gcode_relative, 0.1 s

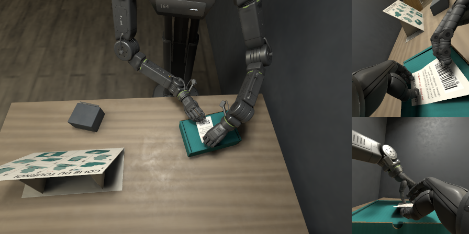R 443 157 116, 43 78 -45, 77 -5 64, 28, tips 14 17 105, 18 58 106, 4 58 106, -10 58 102, -23 61 91. L 540 196 92, 1 0 -100, -67 74 -1, 21, tips 14 -23 104, 18 -58 105, 4 -57 105, -11 -59 102, -23 -61 92. Base. Camera 804 40 829, -43 -1 -90, -11 99 4

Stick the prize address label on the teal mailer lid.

T1 G91 G1 X-14.9 Y-5.7 Z7.8 A-0.1 B0.0 C-0.1 S29.9
T1 M100 (middle) 0.0 1.8 -0.1
T1 M100 (little) 0.0 0.9 0.0
T2 G91 G1 X-0.8 Y-0.5 Z2.6 A0.0 B0.0 C0.0 S24.7
T2 M100 (thumb) -0.9 1.2 -0.2
T2 M100 (middle) 0.2 -0.9 0.0
